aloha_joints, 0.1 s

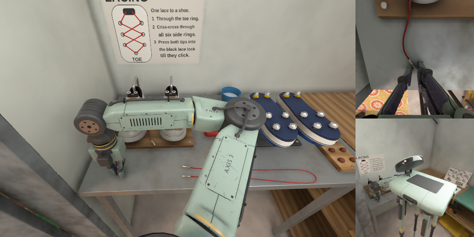R joints 52 97 -82 130 101 -92 -86, 576 86 19, 0 0 -100, -26 -97 0, 12. Torso joints 599. Base. Head -17 41. Camera 236 -25 516, 72 -22 -66, -29 -96 0
[0.913, 1.696, -1.424, 2.275, 1.762, -1.598, -1.506, 0.10, 0.599, 0.000, 0.000, 0.000, -0.299, 0.722]

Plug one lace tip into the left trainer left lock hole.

[0.914, 1.709, -1.407, 2.268, 1.783, -1.604, -1.419, 0.30, 0.599, 0.000, 0.000, 0.000, -0.298, 0.721]
